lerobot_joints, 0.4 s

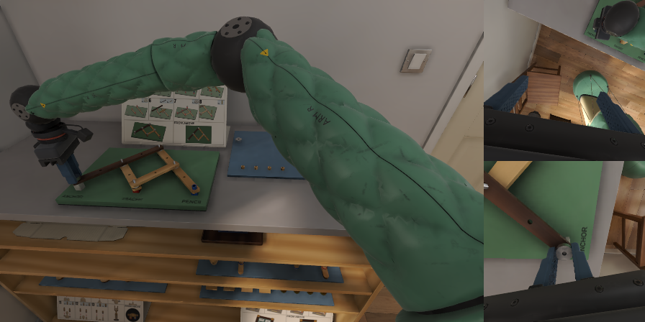R joints 110 -16 -110 69 -62 74 162, 701 410 66, -1 0 -100, -100 -9 1, 23. L joints 169 67 -134 101 122 -116 30, 548 543 485, 0 0 -100, 0 -100 0, 110. Torso joints 539. Base. Head -6 34. Camera 148 -1 466, 82 -10 -57, -11 -99 1
{"right_j1.pos": 109.6, "right_j2.pos": -15.6, "right_j3.pos": -110.0, "right_j4.pos": 69.1, "right_j5.pos": -62.4, "right_j6.pos": 74.5, "right_j7.pos": 162.4, "right_grip.pos": 21, "left_j1.pos": 168.9, "left_j2.pos": 66.9, "left_j3.pos": -133.6, "left_j4.pos": 101.2, "left_j5.pos": 121.6, "left_j6.pos": -115.7, "left_j7.pos": 30.3, "left_grip.pos": 100, "t1.pos": 538.7, "forward.pos": 0.0, "left.pos": 0.0, "turn_left.pos": 0.0, "pan.pos": -6.4, "tilt.pos": 34.1}

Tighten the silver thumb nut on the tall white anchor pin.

{"right_j1.pos": 109.4, "right_j2.pos": -15.4, "right_j3.pos": -109.8, "right_j4.pos": 69.3, "right_j5.pos": -62.9, "right_j6.pos": 74.2, "right_j7.pos": 160.6, "right_grip.pos": 35, "left_j1.pos": 168.9, "left_j2.pos": 66.9, "left_j3.pos": -133.6, "left_j4.pos": 101.2, "left_j5.pos": 121.6, "left_j6.pos": -115.7, "left_j7.pos": 30.3, "left_grip.pos": 100, "t1.pos": 538.7, "forward.pos": 0.0, "left.pos": 0.0, "turn_left.pos": 0.0, "pan.pos": -6.4, "tilt.pos": 34.1}
